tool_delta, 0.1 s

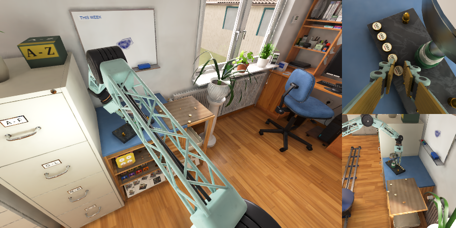R -336 757 889, 43 89 13, 29 0 -96, 22. Base. Camera 816, 0 62 79, 100 0 0

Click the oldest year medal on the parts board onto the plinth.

R500500501500500500515
